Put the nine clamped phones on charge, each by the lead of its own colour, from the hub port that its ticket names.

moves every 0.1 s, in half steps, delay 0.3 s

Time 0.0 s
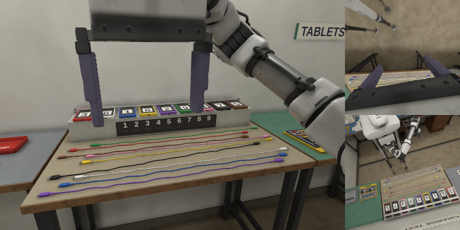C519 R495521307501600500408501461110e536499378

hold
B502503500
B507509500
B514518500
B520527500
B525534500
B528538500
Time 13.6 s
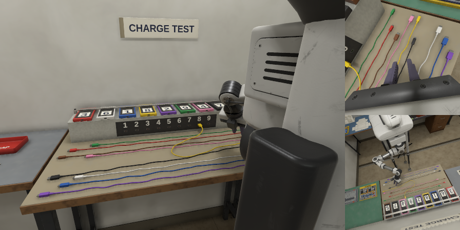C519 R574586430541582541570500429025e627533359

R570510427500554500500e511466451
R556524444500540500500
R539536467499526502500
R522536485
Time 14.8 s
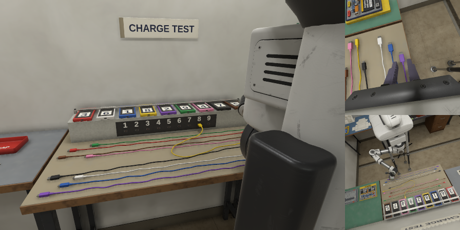C519 R596594407557582512521500402025e630522346

R522536510502498501500
R517532507
R510524503
R504514502
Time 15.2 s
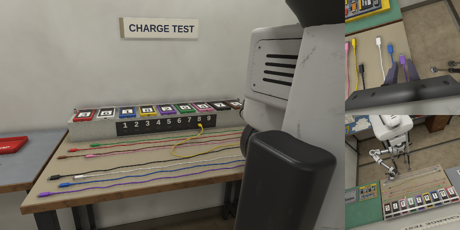C519 R600599409556582512522500402025e631525345

R502506501
hold
R502504501500500500475
hold
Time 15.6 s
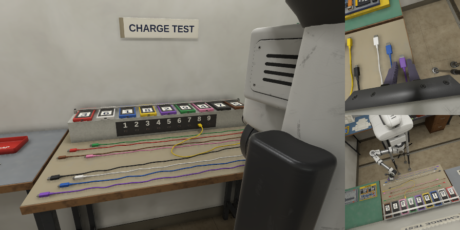C519 R601602409556582513522500402025e631526345

hold
hold
hold
hold
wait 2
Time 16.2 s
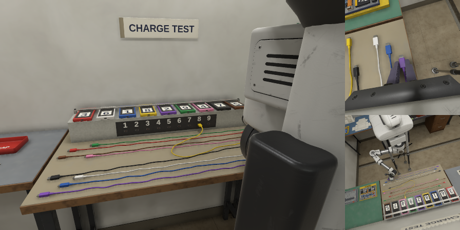C519 R601602409557582512522500402015e631526345

hold
R498486504
R493470508500496500500
R473454528500484500500
R449448554500472500500
R429450584500460500500
R415456600500452500500
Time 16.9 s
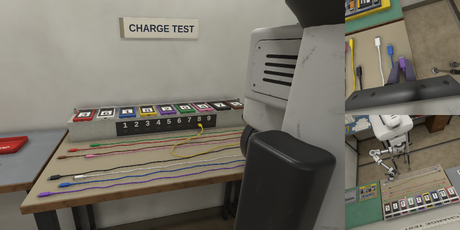C519 R600599410556582514524500403015e630524346

R406462601500446500500
R397468596502444501500
R387476589502444501500
R380484580503442499500
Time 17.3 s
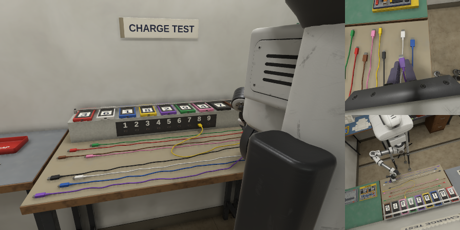C519 R585589427550582529550499414015e624520359

R373492569501442498500
R367500559500444500500
R364504553501446503500
R362508547501446503500
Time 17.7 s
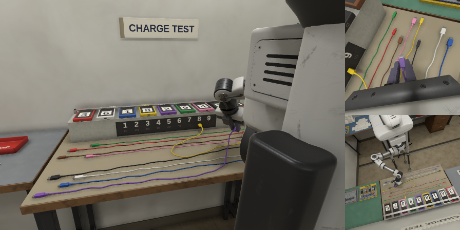C519 R563585445535581546580500440015e615519373

R361508537502448501500
R357508524500452500500
R356506505500458500500
R356506492500464500500e424504554
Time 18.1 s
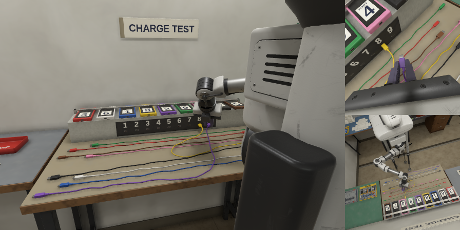C519 R535585456515582555596500474015e604523386

R359508479502470501500e416506552
R359508470502474501500e414506548
R364508466499476502500
R371508468499478502500
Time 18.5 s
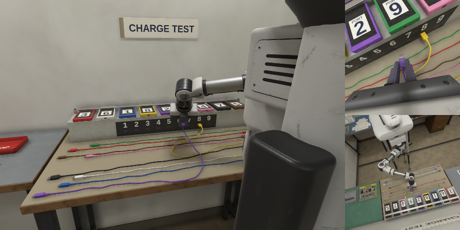C519 R506587457500582558600499502015e589524398

R385514473500482500500
R397518480502486501500
R416524490
R435528498
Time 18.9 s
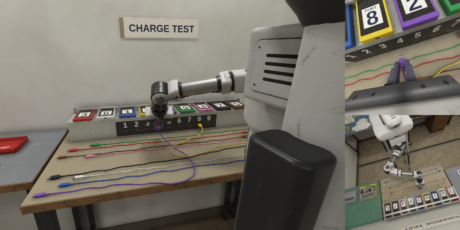C519 R479589451490582557598500518015e570527406

R459520512
R476508523
R491502525
R494502519
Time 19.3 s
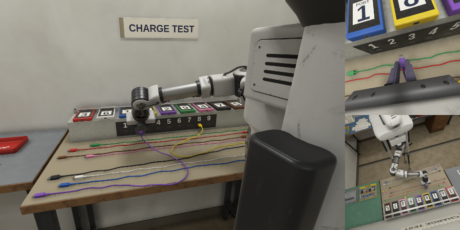C519 R463594449487581557598500522015e558531409

R499500511
R500498504
hold
hold
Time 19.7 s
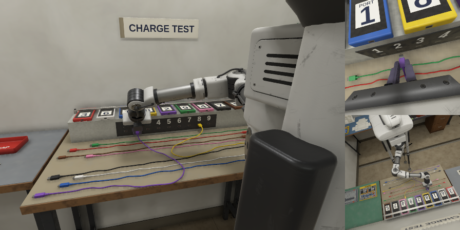C519 R461594454487581557598500522015e556532409

hold
R500502504498500499500
R500504509
R498504515
R498502517
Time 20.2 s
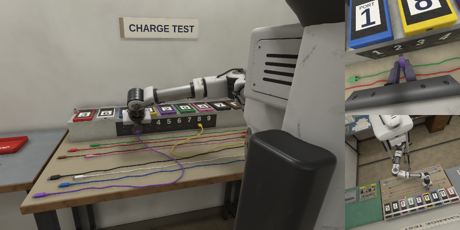C519 R461594454487581557598500522015e556531409

R496500520
R494500524
R495498525501500498500
R497498519503500499500
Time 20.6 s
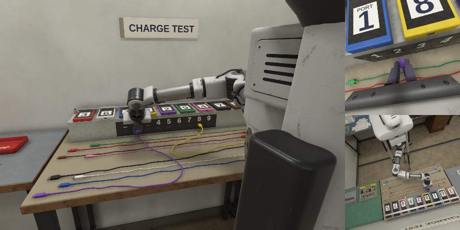C519 R461595457487582556598500522015e555532410

R500498509
R501500503
hold
R501498503
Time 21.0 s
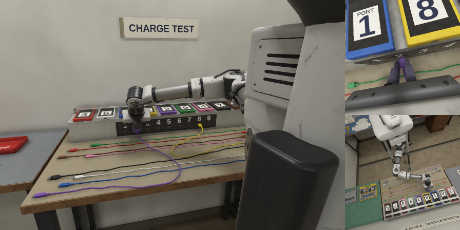C519 R460595459488583555597499522015e554532410

R501498503
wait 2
R502500501500500500510
R500500500
hold
R501498498
R502488492
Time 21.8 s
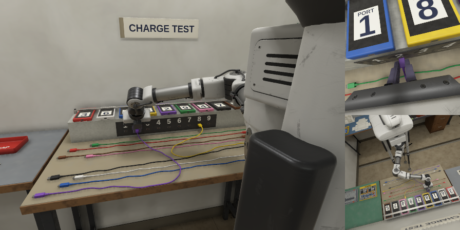C519 R460595459487582555597500523015e554532410

R510476482
R539466471500510500500e532470492
R573464463500522500500e548462488
R611472461500534500500
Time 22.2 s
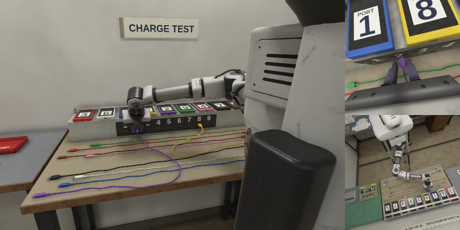C519 R460593458488582556597500523025e555531409

R632482463498542499500
R643490465498546499500
R645492466498548499500
R646496464500548500500
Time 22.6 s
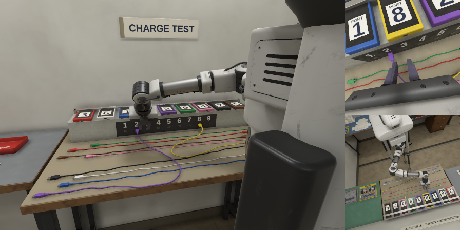C519 R476587450497582557600500506025e569524406

R646498464500548500500
R646500464498548499500
R647502465498548499500
R647504465499548497500
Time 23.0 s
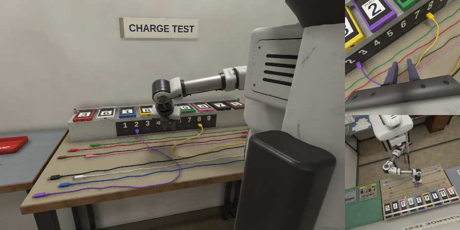C519 R505585443515582555597500474025e586522398

R646504464499548497500
R645502466498548499500
R646502464500546500500
R645502466500546500500
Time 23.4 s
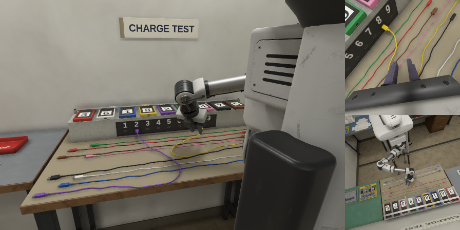C519 R534585436532582548583500445025e603520387

R646504464499546497500
R645502466498548499500
R643502465500548500500
R640502465500546500500
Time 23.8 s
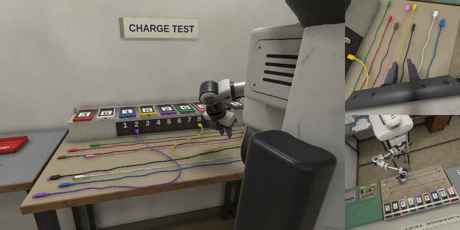C519 R563586428545582535561500421025e618520369

R635508467499542497500
R607522477499532497500
R571534487501520498500
R537536495500510500500
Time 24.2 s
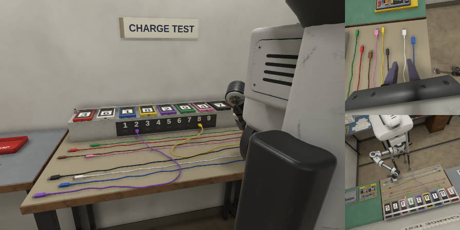C519 R592587421554582518533499406025e628520351

R516526500
R502514501
hold
hold
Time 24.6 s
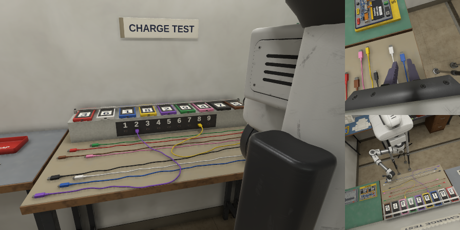C519 R605593418556582511520499402025e630523347

hold
R505508503
R511518504500498500500
R518532505502496501500
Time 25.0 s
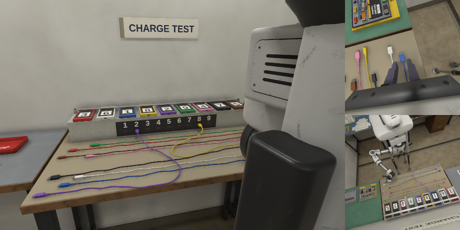C519 R605594418557582511520499402025e630523347

R519536506502496501500
R515534506
R509524505500498500500
R504514500
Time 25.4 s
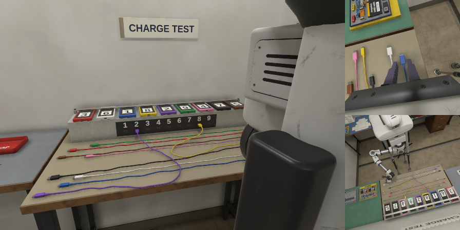C519 R608599419556582512522500402025e631526346

R503504499
hold
R500500500500500500475
hold
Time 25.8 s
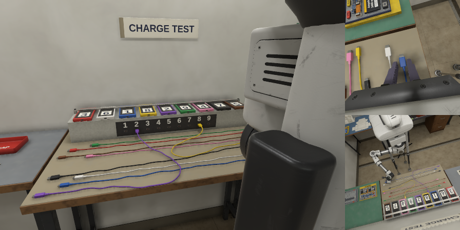C519 R609602419556582513523500403025e631528346

hold
hold
hold
hold
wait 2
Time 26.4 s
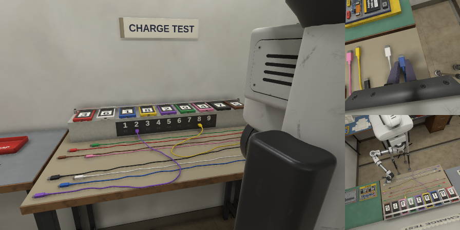C519 R609602419556582513523500403015e631528346

R499484502
R493468508500496500500
R471454527500484500500
R444450551500470500500
R417450575500458500500
R403456586500450500500
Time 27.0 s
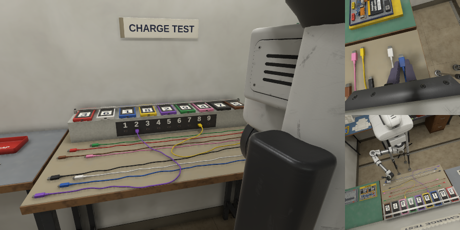C519 R608597422555582515527500404015e630525346

R392462589500446500500
R386468583500444500500
R376476571502444501500
R369484560502446501500
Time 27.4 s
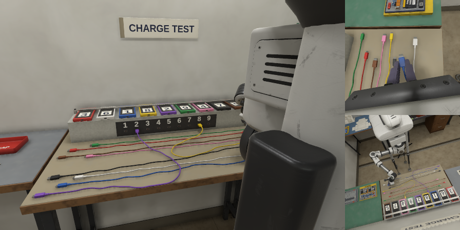C519 R589588438548582532556499417015e625521359

R364494548502446501500
R360500542500448500500
R358506534500450500500e448506565
R356506530500450500500e445504563
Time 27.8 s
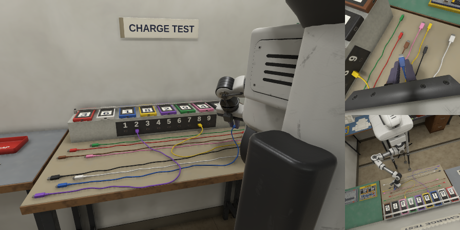C519 R563584451532582547583499444015e616521372

R358506522502452501500
R357506515502456501500
R355508502500462500500
R354506492500468500500
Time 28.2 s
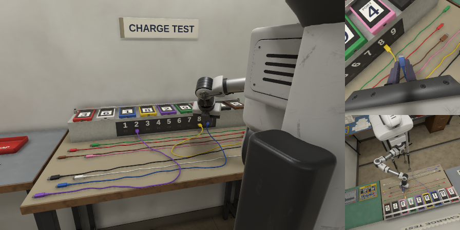C519 R534585458514582556597499476015e605522385

R357506478499474502500
R359506470499476502500
R358506467500478500500e406506546
R360506468500480500500e397502542
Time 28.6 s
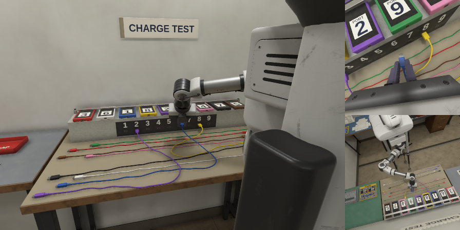C519 R505587457501582557600499499015e589524397

R364506469500482500500
R371508468502482501500
R381512471502484501500
R396516477500488500500
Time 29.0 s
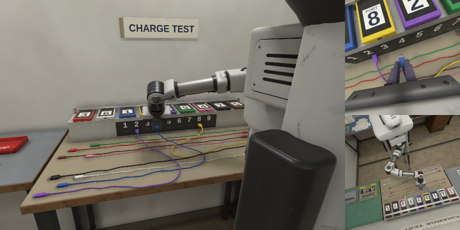C519 R477588451493582556599499514015e569526406

R415524488
R433528497
R457520511501500503500
R477510521
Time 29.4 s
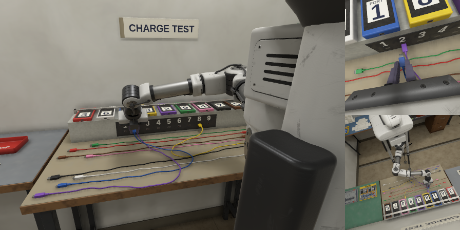C519 R455592446489582556598499522015e550529410

R491502525
R494500519
R498500512
hold
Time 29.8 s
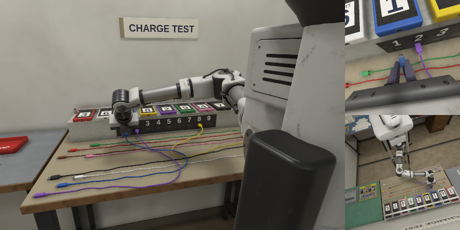C519 R449595450488582556598500522015e544532410

hold
hold
R498500504
R496500507498498499500
R496500511
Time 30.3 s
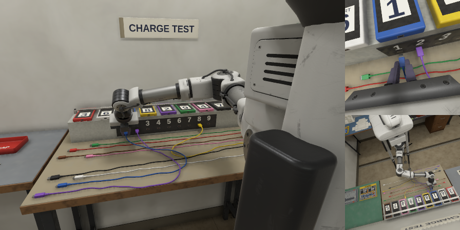C519 R449595451488582556598500522015e544532410

R496500516
R494500519
R494500524
R494500524
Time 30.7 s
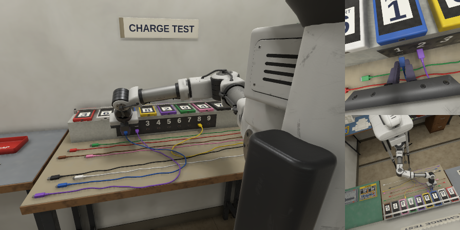C519 R448595453488583555597499523015e543533410

R495500522
R498500512
R500500504
hold
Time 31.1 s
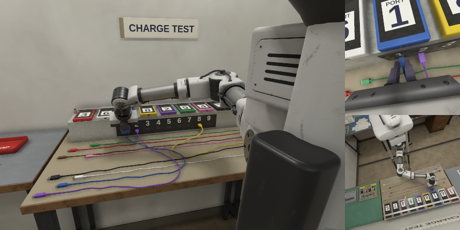C519 R447595455488583554597499523015e542533410

hold
R499500502502500501510
R500498500500500500500
hold
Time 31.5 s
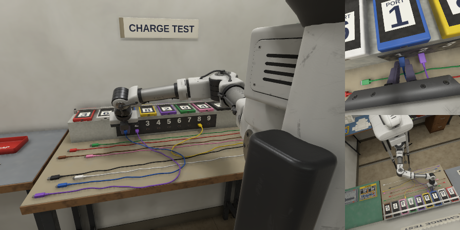C519 R447595455488583555597499523015e542533410

R501498498
R502490492
R502478483500498500500
R494464460500486500500
R484460438500472500500
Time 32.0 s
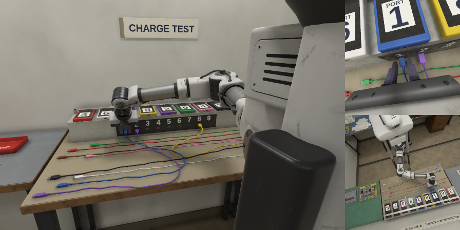C519 R447594455488583554597499523025e542533410

R471468425501456498500
R462480420500446500500
R457492417500442500500
R456496419500442500500
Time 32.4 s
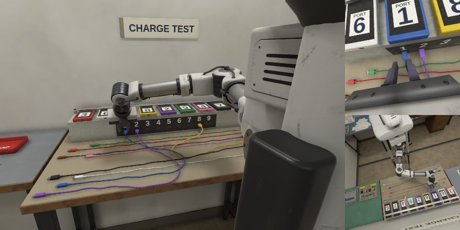C519 R445587446481583553594499535025e546528410

R456498419500442500500
R456500419499440502500
R456502419499440502500
R456502419500442500500
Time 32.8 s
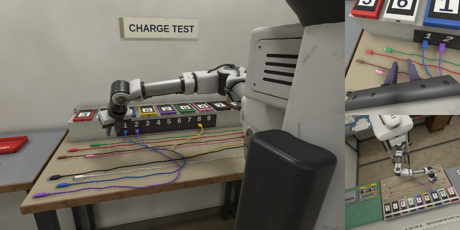C519 R436585430462583541572499569025e548529410

R456502419500442500500
R456504419500442500500
R458504420499440502500
R458504420499442502500
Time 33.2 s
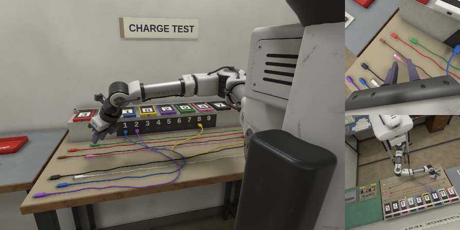C519 R427586413448583522538499592025e546531410

R457506421499442502500
R459510425500446500500
R464524441500458500500
R472536459500472500500
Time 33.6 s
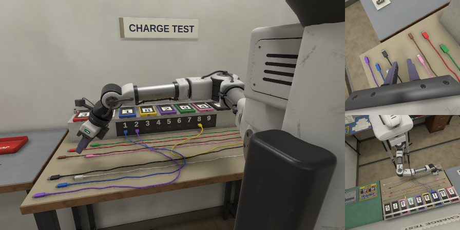C519 R418586397443582499498500600025e539536410

R482536479500486500500
R491524491
R498512499
hold
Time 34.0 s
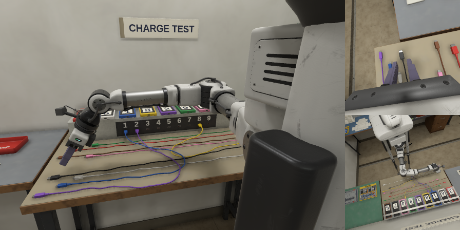C519 R412592386445582484471500596025e532541409

hold
hold
R491508500
R483518498
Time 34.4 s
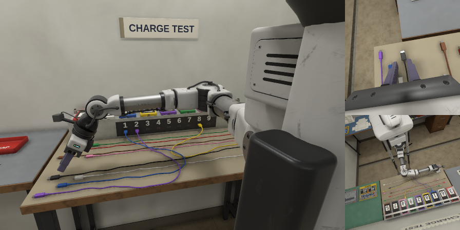C519 R411594385445582484471500596025e531542409

R474530497
R474534497
R480532498499500502500
R489526499
hold
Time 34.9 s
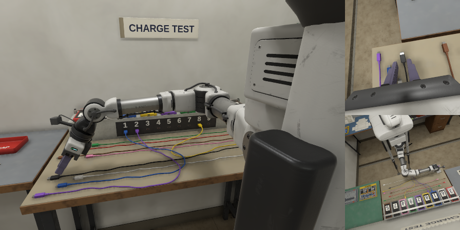C519 R407598385445582484471500596025e527545408

R498504499
hold
R500500500500500500475
hold
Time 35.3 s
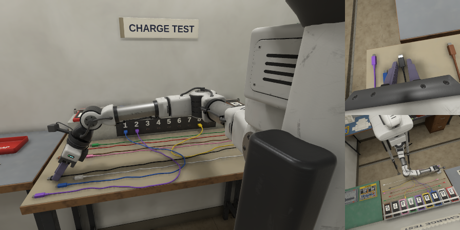C519 R405603385445582483471500596025e526547408

hold
hold
hold
hold
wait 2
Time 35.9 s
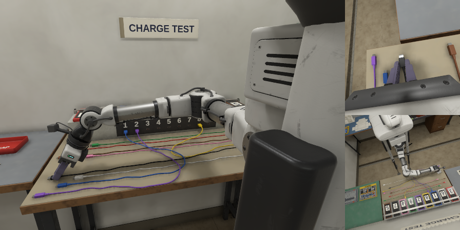C519 R405603385445582483471500596015e526547408

R500484500
R502468508500504500500
R513452535500518500500
R527448567500534500500
R539448595500548500500
R548454608500556500500
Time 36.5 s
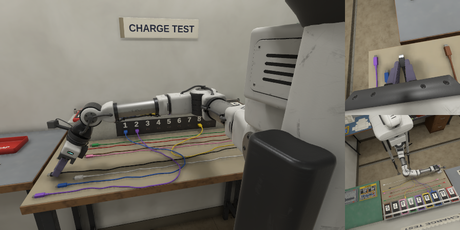C519 R406597387444582486475500597015e527544409

R556462613500560500500
R567470610500560500500
R580480603500560500500
R592488599500560500500
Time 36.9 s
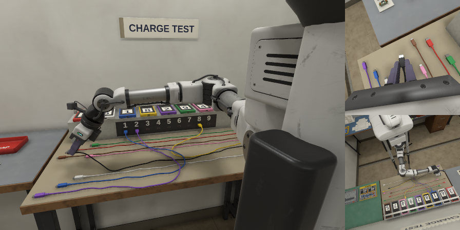C519 R416588408443582507512500599015e538535410

R603498591500560500500
R612504587500560500500
R618508584498558499500e570482488
R621508578498556499500
